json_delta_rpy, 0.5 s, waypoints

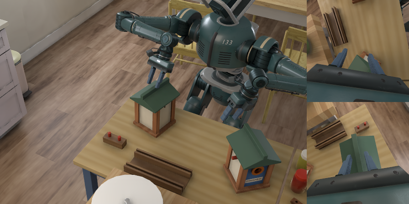R 431 -116 252, 50 -1 -87, -3 -100 0, 38. L 404 265 252, 28 -29 -92, -88 30 -37, 63. Base. Camera 1513 751 1304, -60 -48 -64, -63 77 1

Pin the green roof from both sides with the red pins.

{"right": {"position": {"x": 103.4, "y": -29.5, "z": -5.1}, "rotation": {"roll": 0.9, "pitch": 2.0, "yaw": 8.6}}, "left": {"position": {"x": 0.3, "y": -0.2, "z": 0.0}}, "base": {"forward": 0.0, "left": -0.2, "turn_left": 0.0}}
